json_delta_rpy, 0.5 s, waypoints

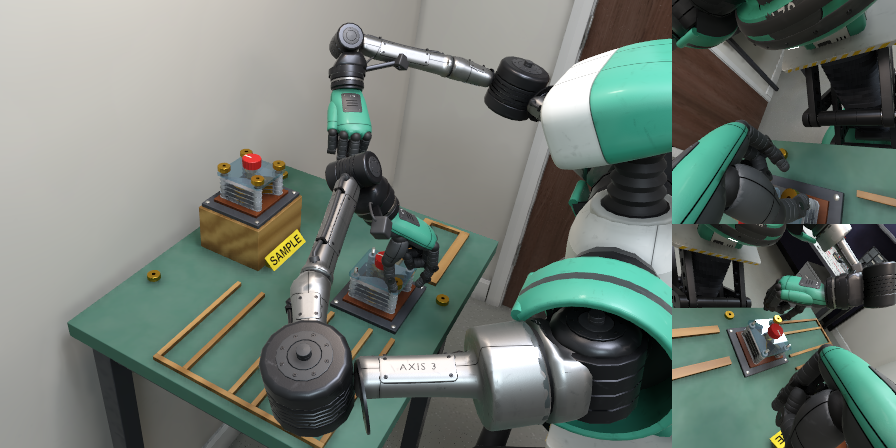R 532 -140 163, 0 0 -100, -61 79 0, 0, tips 21 44 80, 18 48 125, 6 44 74, -10 40 66, -23 39 60. L 347 10 83, -1 1 -100, 77 64 0, 18, tips 22 -22 125, 15 -68 125, 6 -43 74, -10 -40 66, -21 -39 59. Base. Camera 127 748 709, 36 -74 -57, -87 -48 8

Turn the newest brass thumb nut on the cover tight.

{"right": {"position": {"x": 0.6, "y": 0.0, "z": -0.5}, "thumb": {"thumb_x": -0.3, "thumb_y": -0.2, "thumb_z": -0.6}, "index": {"index_x": -0.4, "index_y": 0.5, "index_z": 0.1}, "middle": {"middle_x": 0.0, "middle_y": 0.0, "middle_z": -0.1}, "ring": {"ring_x": 0.0, "ring_y": 0.0, "ring_z": -0.1}, "little": {"little_x": 0.4, "little_y": 0.3, "little_z": 0.6}}, "left": {"position": {"x": 36.5, "y": 5.8, "z": -0.1}, "rotation": {"roll": -0.4, "pitch": -0.1, "yaw": 0.0}, "grip": 0.16, "thumb": {"thumb_x": -9.0, "thumb_y": -3.0, "thumb_z": -1.1}, "index": {"index_x": -0.1, "index_y": -0.5, "index_z": 0.1}, "middle": {"middle_x": 0.2, "middle_y": 0.0, "middle_z": -0.1}, "ring": {"ring_x": 0.0, "ring_y": -0.1, "ring_z": -0.1}, "little": {"little_x": -0.1, "little_y": -0.5, "little_z": -0.3}}, "base": {"forward": 0.1, "left": -0.5, "turn_left": -0.1}}
